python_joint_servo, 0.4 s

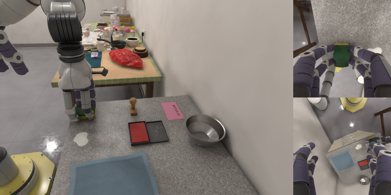R joints 128 26 -106 80 -57 97 138, 715 -207 1176, 0 0 -100, -6 100 0, 202, tips 30 -117 235, 29 116 235, -29 116 235, -29 -116 235. L joints 120 13 -126 84 -55 69 -11, 746 90 896, -1 0 -100, 41 -91 -1, 48, tips 29 36 234, 29 -38 234, -29 -38 234, -29 35 234. Torso joints 533. Camera 1126 -366 1352, -19 80 -57, 97 26 4
right.servo_j([2.233, 0.458, -1.857, 1.401, -1.001, 1.701, 2.403])
right.gripper.move(0.202)
right.move_thumb(0.030, -0.117, 0.235)
right.move_index(0.029, 0.116, 0.235)
right.move_middle(-0.029, 0.116, 0.235)
right.move_ring(-0.029, -0.116, 0.235)
left.servo_j([2.095, 0.222, -2.193, 1.461, -0.963, 1.209, -0.186])
left.gripper.move(0.048)
left.move_thumb(0.029, 0.036, 0.234)
left.move_index(0.029, -0.038, 0.234)
left.move_middle(-0.029, -0.038, 0.234)
left.move_ring(-0.029, 0.035, 0.234)
torso.move(0.533)

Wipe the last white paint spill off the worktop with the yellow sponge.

right.servo_j([2.232, 0.456, -1.856, 1.399, -1.001, 1.701, 2.402])
left.servo_j([2.119, 0.294, -2.208, 1.554, -0.993, 1.179, -0.173])
left.gripper.move(0.032)
left.move_thumb(0.029, 0.034, 0.233)
left.move_index(0.029, -0.033, 0.233)
left.move_middle(-0.029, -0.032, 0.233)
left.move_ring(-0.029, 0.032, 0.233)
